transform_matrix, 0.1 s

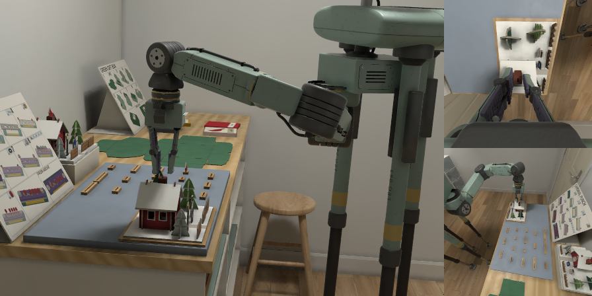R 666 50 159, 0 -1 -100, -93 37 0, 20. Base. Camera 958 1400 516, -30 -93 -22, -95 29 5
matrix: -0.371 -0.928 -0.001 0.666 -0.928 0.371 -0.011 0.050 0.010 -0.003 -1.000 0.159; gripper: 0.020
base: 0.000 0.000 0.000

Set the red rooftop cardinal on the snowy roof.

matrix: -0.373 -0.928 0.001 0.651 -0.928 0.373 -0.011 0.010 0.010 -0.005 -1.000 0.176; gripper: 0.019
